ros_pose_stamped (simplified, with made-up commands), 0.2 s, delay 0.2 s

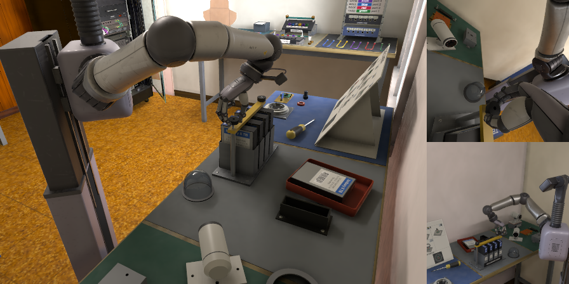R 399 -211 192, 0 0 -100, -100 -10 0, 20, tips 13 22 104, 21 54 105, 6 55 104, -8 36 47. Base. Camera 218 -936 554, 15 85 -50, 98 -19 -3
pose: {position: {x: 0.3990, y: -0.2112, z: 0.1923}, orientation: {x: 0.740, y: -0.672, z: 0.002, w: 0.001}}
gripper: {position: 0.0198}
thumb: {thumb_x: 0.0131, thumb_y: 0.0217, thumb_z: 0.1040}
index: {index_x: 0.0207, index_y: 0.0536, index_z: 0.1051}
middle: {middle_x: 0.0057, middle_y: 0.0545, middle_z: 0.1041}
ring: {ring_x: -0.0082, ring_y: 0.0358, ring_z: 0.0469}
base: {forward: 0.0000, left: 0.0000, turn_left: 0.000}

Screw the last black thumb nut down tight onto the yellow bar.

pose: {position: {x: 0.3995, y: -0.2108, z: 0.1929}, orientation: {x: 0.740, y: -0.673, z: 0.001, w: 0.002}}
gripper: {position: 0.0050}
thumb: {thumb_x: 0.0145, thumb_y: 0.0357, thumb_z: 0.1002}
index: {index_x: 0.0192, index_y: 0.0462, index_z: 0.1031}
middle: {middle_x: 0.0054, middle_y: 0.0493, middle_z: 0.1028}
ring: {ring_x: -0.0081, ring_y: 0.0351, ring_z: 0.0476}
base: {forward: -0.0001, left: -0.0001, turn_left: 0.000}
